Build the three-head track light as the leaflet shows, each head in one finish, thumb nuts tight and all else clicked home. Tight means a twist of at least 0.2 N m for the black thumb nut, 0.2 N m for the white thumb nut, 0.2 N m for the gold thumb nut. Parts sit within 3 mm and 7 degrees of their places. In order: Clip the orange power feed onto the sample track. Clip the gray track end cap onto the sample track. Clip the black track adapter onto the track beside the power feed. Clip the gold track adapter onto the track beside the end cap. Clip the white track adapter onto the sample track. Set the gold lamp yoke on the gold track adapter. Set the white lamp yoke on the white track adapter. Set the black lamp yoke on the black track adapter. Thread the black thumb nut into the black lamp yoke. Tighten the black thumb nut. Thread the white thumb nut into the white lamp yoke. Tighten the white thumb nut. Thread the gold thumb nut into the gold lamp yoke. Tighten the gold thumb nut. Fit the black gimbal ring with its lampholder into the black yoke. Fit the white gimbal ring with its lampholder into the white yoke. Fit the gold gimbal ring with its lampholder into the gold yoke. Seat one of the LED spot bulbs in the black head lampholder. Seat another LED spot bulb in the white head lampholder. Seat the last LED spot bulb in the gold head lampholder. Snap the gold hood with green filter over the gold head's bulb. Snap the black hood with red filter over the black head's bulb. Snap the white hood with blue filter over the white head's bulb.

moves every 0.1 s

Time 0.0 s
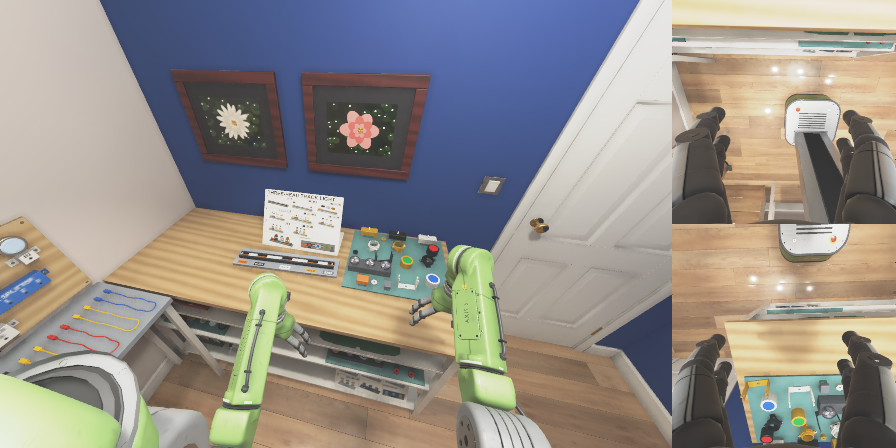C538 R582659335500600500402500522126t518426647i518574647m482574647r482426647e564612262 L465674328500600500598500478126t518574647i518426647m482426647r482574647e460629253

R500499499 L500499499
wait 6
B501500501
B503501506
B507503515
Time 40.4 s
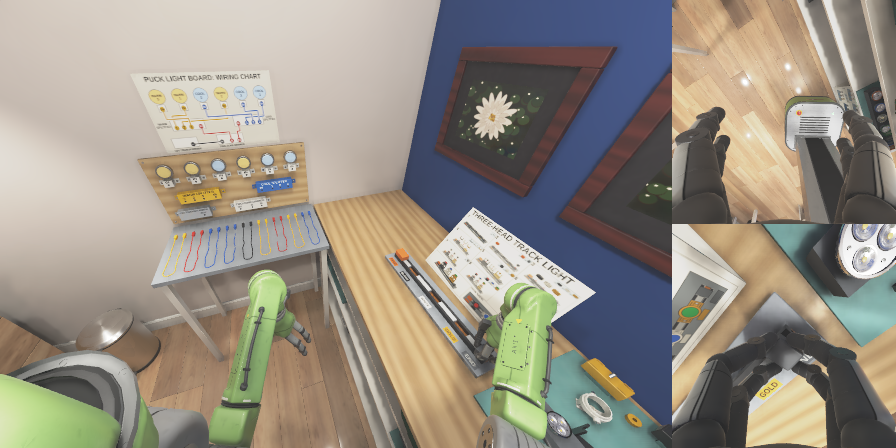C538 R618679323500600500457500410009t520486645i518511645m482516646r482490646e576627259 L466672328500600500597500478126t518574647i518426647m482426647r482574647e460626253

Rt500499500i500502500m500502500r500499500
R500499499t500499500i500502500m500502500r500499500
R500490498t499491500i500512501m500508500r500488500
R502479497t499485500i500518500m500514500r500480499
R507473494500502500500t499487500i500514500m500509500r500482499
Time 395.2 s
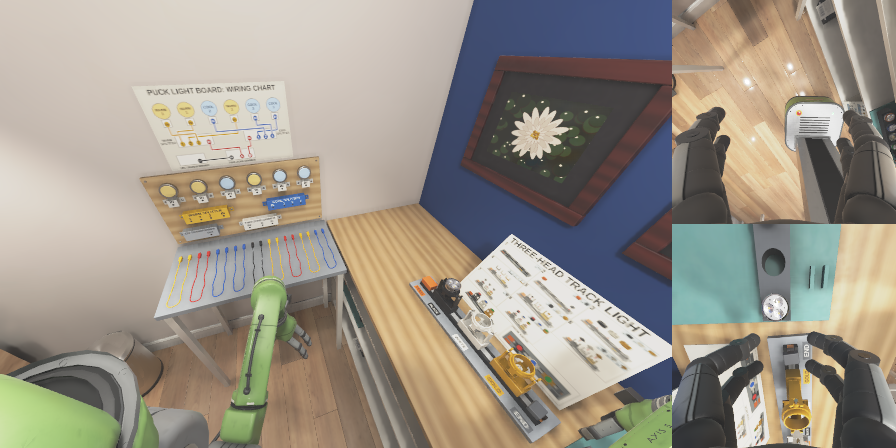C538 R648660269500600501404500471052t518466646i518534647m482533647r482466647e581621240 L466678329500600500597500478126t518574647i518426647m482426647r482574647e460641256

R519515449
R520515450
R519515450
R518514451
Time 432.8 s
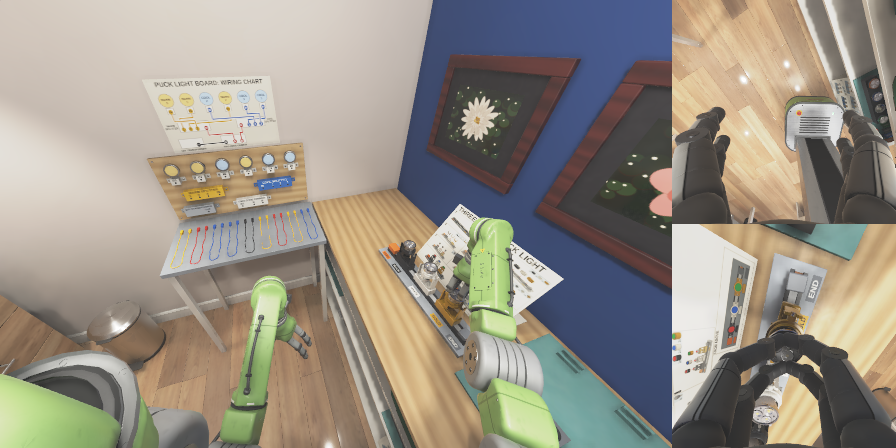C538 R606656359501600500420501440000t518496645i518505646m482507645r482498645e579612288 L466678328500600500597500478126t518574647i518426647m482426647r482574647e460641255

hold
R500499498t501530479i500457466m500459468r500540466
R500496498t501518488i500471480m500472481r500527480
R500494498t501492499i500502497m500501497r500496497
R500492498t500477501i500526501m500524501r500472501
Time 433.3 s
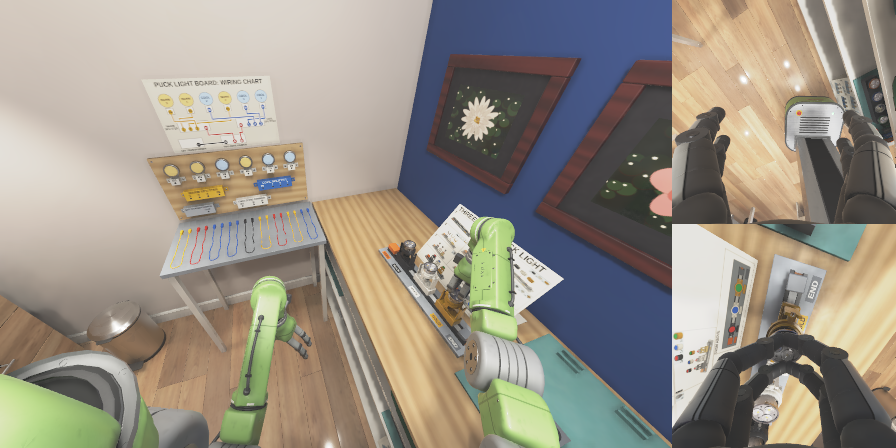C538 R606655359501600500420501440000t518493645i518504645m482507644r482496645e579611288 L465678328500600500597500478126t518574647i518426647m482426647r482574647e460641255

R499492498t500474502i500530502m500527502r500470502
R499493499t500479501
R499494499t500490500i500511500
R500494499
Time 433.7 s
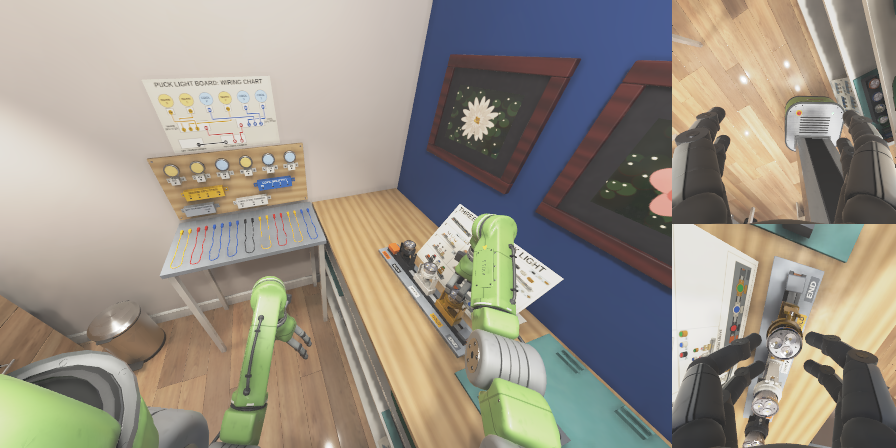C538 R606653359500600500420501440050t519467646i518533647m482532646r482468647e579610288 L466678328500600500597500478126t518574647i518426647m482426647r482574647e460641255

R500495499
R500496499
hold
R499498499
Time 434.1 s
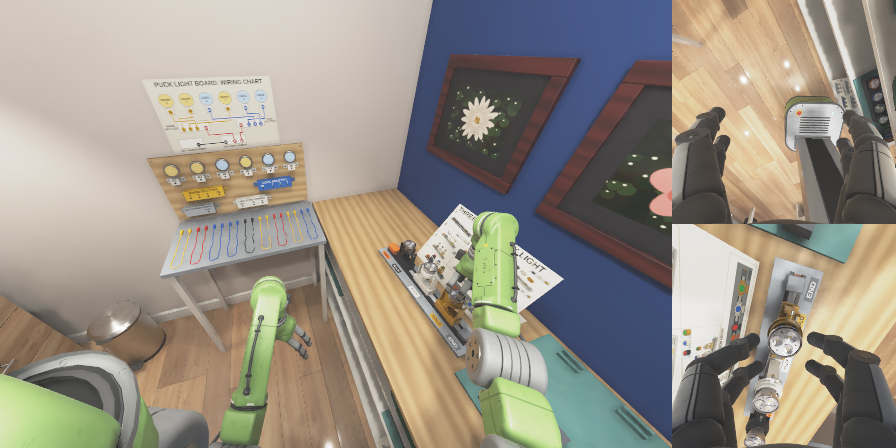C538 R606651359500600500420501440052t518466646i518534646m482533646r482466647e579609289 L465678328500600500597500478126t518574647i518426647m482426647r482574647e460641255

hold
hold
hold
R504497490t500497500i500503500m500503500r500497500
R510495480
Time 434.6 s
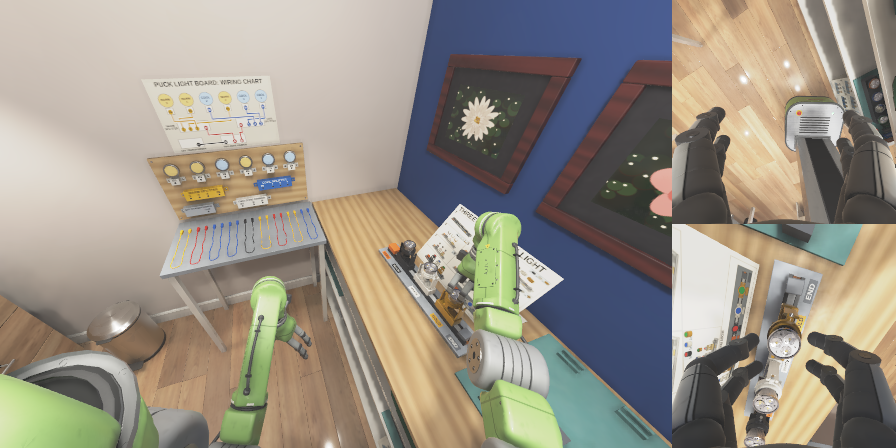C538 R607650356501600501420501440055t519464646i518535646m482535646r482465647e579609288 L466678328500600500597500478126t518574647i518426647m482426647r482574647e460641255

R516495470m500503500r500497500
R520497464
R524501457
R527505453
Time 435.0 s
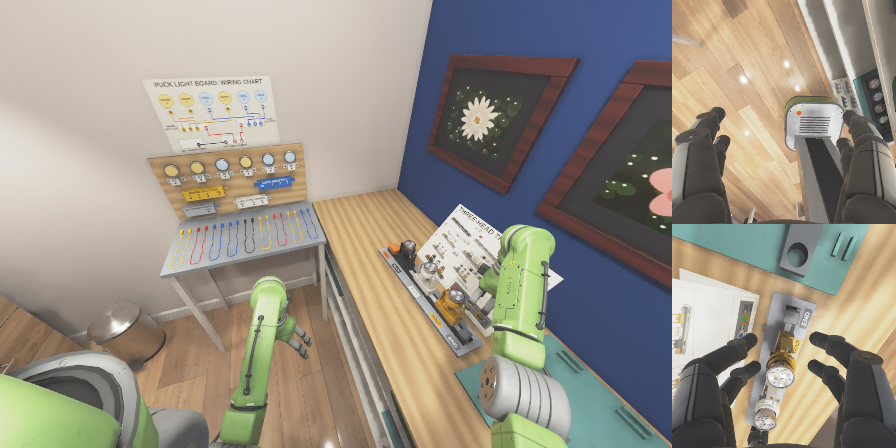C538 R616650341501600501420501440057t519463646i518536646m482537646r482463647e581612278 L465678328500600500597500478126t518574647i518426647m482426647r482574647e460641255

R528510452
R527514453499499500500
R526516453
R527515453
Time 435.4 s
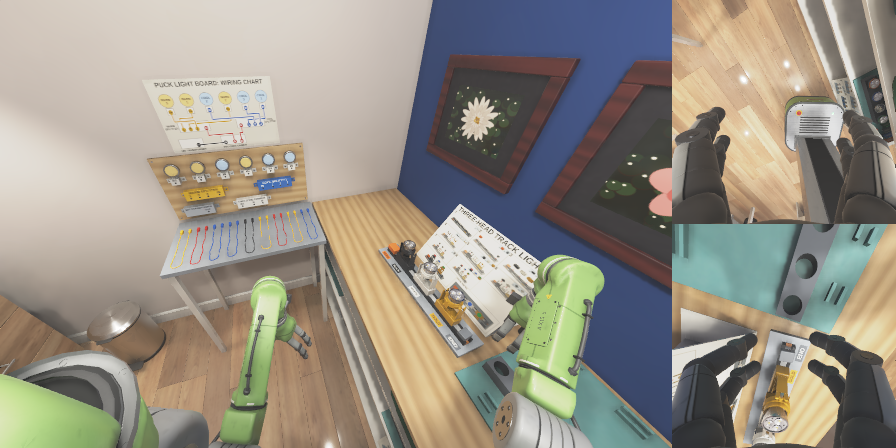C538 R627656321500600501421501439057t519463646i518536646m482537646r482463647e582617264 L465678328500600500597500478126t518574647i518426647m482426647r482574647e460641256

R527515453
R526516454
R526515453
R526515453
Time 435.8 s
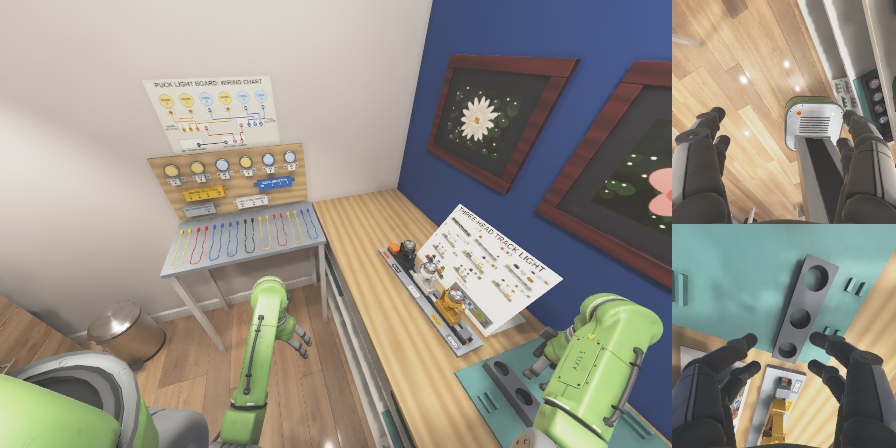C538 R639662302500600501421501439057t519463646i518536646m482537646r482463647e583622254 L465678329500600500597500478126t518574647i518426647m482426647r482574647e460641256

R526515454
R526515454
R526515453
R526515454
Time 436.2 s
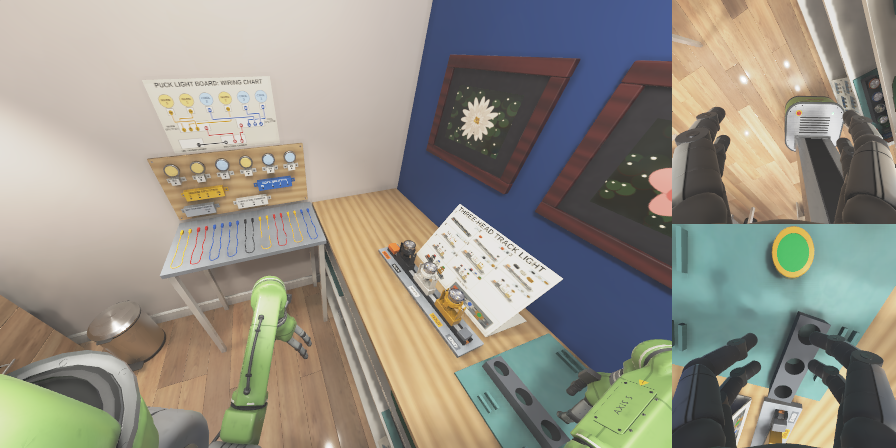C538 R650669283500600501421500439057t519463646i518536646m482537646r482463647e585625246 L465678329500600500597500478126t518574647i518426647m482426647r482574647e460641256

R525515455
R524514457
R521513462
R517511469
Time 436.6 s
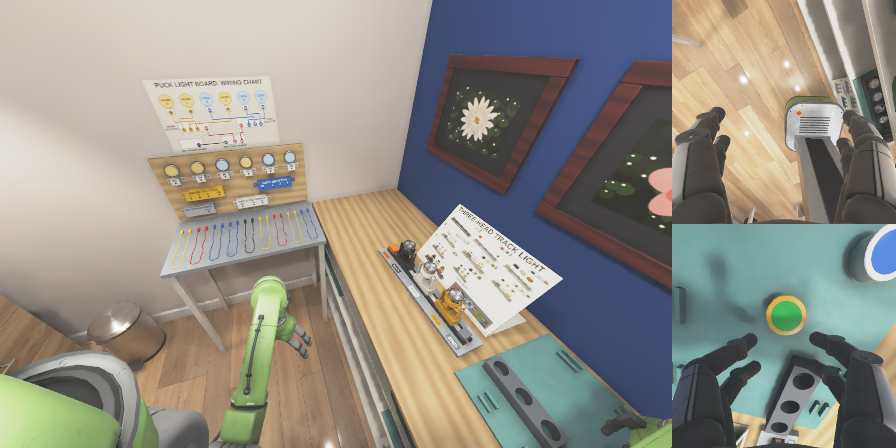C538 R660675266500600501421500439057t519463646i518536646m482537646r482463647e588627241 L465678329500600500597500478126t518574647i518426647m482426647r482574647e460641256

R513509476
R508508483
R503505491
hold
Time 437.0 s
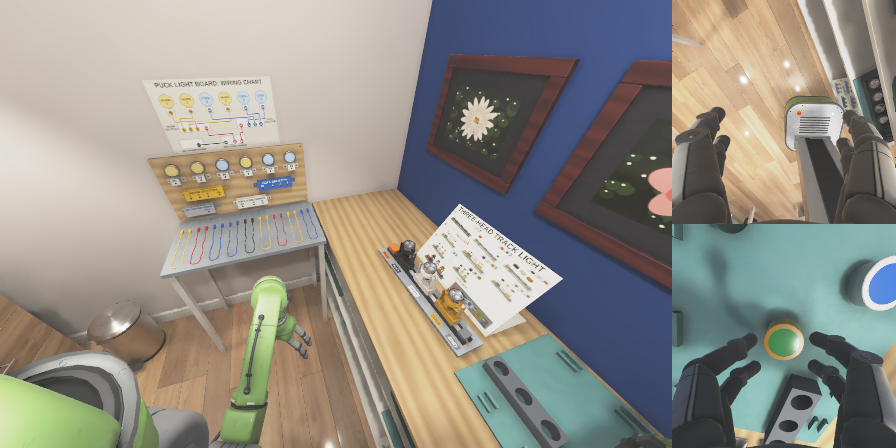C538 R663679260500600501421500439057t519463646i518536646m482537646r482463647e590628239 L465678329500600500597500478126t518574647i518426647m482426647r482574647e460641256

hold
hold
hold
R500505500
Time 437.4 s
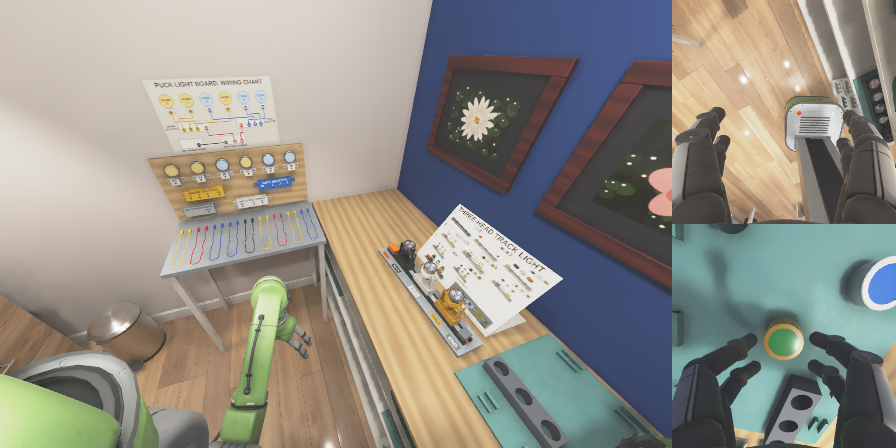C538 R663679260500600500421501439057t519463646i518536646m482537646r482463647e590628239 L465678329500600500597500478126t518574647i518426647m482426647r482574647e460641256

R500511500499500500500
R499518500
R499521500
R499516499
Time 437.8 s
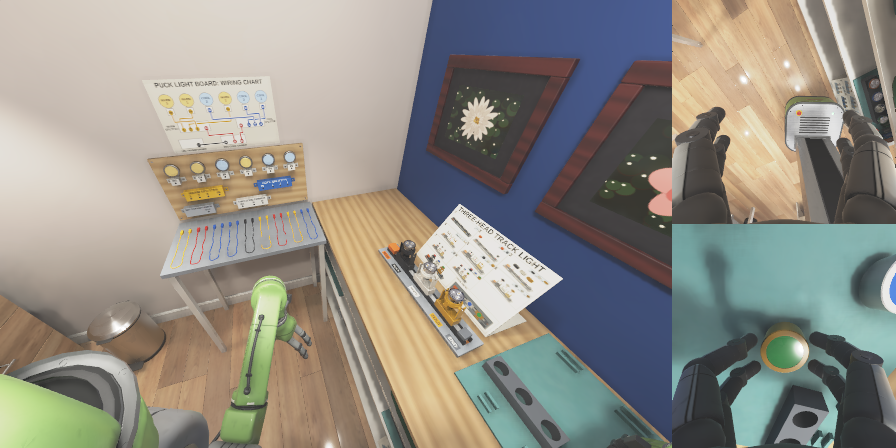C538 R663687261500600499421499439057t519463646i518536646m482537646r482463647e590631239 L465678329500600500597500478126t518574647i518426647m482426647r482574647e460641256

R499508499
hold
hold
R499499499
hold
